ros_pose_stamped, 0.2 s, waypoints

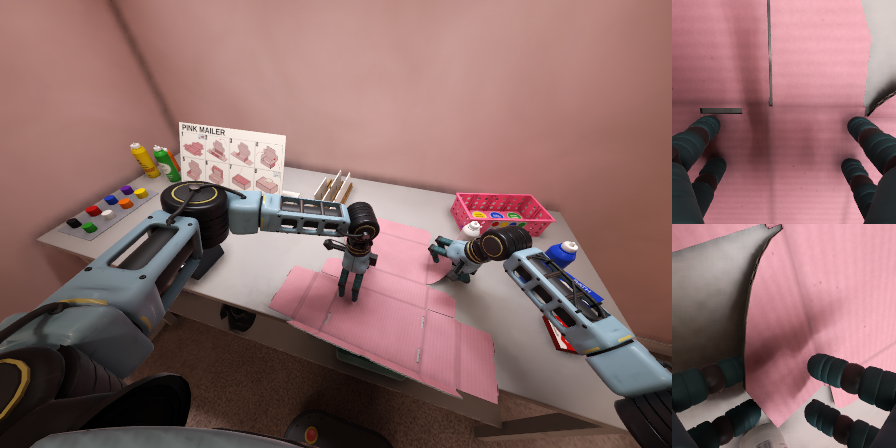R 602 -165 15, 35 27 -90, 36 84 40, 30, tips 18 -24 110, 19 22 108, -19 22 109, -19 -24 109. L 472 73 15, -1 0 -100, 100 -9 -1, 95, tips 19 55 131, 19 -56 131, -19 -55 131, -19 55 131. Base. Head 17 45. Camera 129 23 572, 68 21 -70, 29 -96 0
right_pose: {position: {x: 0.6016, y: -0.1651, z: 0.0151}, orientation: {x: 0.219, y: 0.949, z: 0.176, w: 0.143}}
right_gripper: {position: 0.0302}
right_thumb: {thumb_x: 0.0185, thumb_y: -0.0243, thumb_z: 0.1097}
right_index: {index_x: 0.0186, index_y: 0.0221, index_z: 0.1082}
right_middle: {middle_x: -0.0186, middle_y: 0.0218, middle_z: 0.1086}
right_ring: {ring_x: -0.0186, ring_y: -0.0239, ring_z: 0.1092}
left_pose: {position: {x: 0.4723, y: 0.0729, z: 0.0152}, orientation: {x: -0.739, y: -0.674, z: 0.002, w: 0.004}}
left_gripper: {position: 0.0946}
left_thumb: {thumb_x: 0.0187, thumb_y: 0.0552, thumb_z: 0.1312}
left_index: {index_x: 0.0186, index_y: -0.0556, index_z: 0.1312}
left_middle: {middle_x: -0.0186, middle_y: -0.0553, middle_z: 0.1311}
left_ring: {ring_x: -0.0186, ring_y: 0.0555, ring_z: 0.1311}
base: {forward: 0.0000, left: 0.0000, turn_left: 0.000}
head: {pan: 0.298, tilt: 0.782}

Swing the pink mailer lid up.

right_pose: {position: {x: 0.6041, y: -0.1674, z: 0.0126}, orientation: {x: 0.247, y: 0.944, z: 0.214, w: 0.051}}
right_gripper: {position: 0.0314}
right_thumb: {thumb_x: 0.0185, thumb_y: -0.0249, thumb_z: 0.1097}
right_index: {index_x: 0.0186, index_y: 0.0246, index_z: 0.1092}
right_middle: {middle_x: -0.0186, middle_y: 0.0241, middle_z: 0.1096}
right_ring: {ring_x: -0.0186, ring_y: -0.0258, ring_z: 0.1097}
left_pose: {position: {x: 0.4710, y: 0.0733, z: 0.0044}, orientation: {x: -0.739, y: -0.673, z: -0.001, w: 0.002}}
left_gripper: {position: 0.0935}
left_thumb: {thumb_x: 0.0185, thumb_y: 0.0552, thumb_z: 0.1308}
left_index: {index_x: 0.0186, index_y: -0.0546, index_z: 0.1312}
left_middle: {middle_x: -0.0186, middle_y: -0.0545, middle_z: 0.1319}
left_ring: {ring_x: -0.0186, ring_y: 0.0543, ring_z: 0.1308}
head: {pan: 0.296, tilt: 0.782}
